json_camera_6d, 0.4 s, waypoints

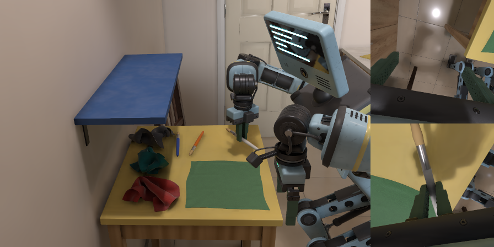R 210 51 1342, 4 90 43, 87 -24 42, 13. L 239 189 859, 5 90 44, 6 -44 90, 110. Base. Camera 715, -5 -90 -44
{"right": {"position": [0.210, 0.051, 1.342], "rotation": [-0.485, -0.364, 0.795, 0.874, -0.241, 0.423], "gripper": 0.013}, "left": {"position": [0.239, 0.189, 0.859], "rotation": [-0.997, 0.014, 0.075, 0.061, -0.439, 0.897], "gripper": 0.110}, "base": [0.000, 0.000, 0.000]}

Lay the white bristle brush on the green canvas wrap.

{"right": {"position": [0.171, 0.088, 1.274], "rotation": [-0.841, -0.208, 0.500, 0.540, -0.382, 0.750], "gripper": 0.010}, "left": {"position": [0.239, 0.189, 0.860], "rotation": [-0.997, 0.014, 0.075, 0.061, -0.439, 0.896], "gripper": 0.110}, "base": [0.000, 0.000, 0.000]}
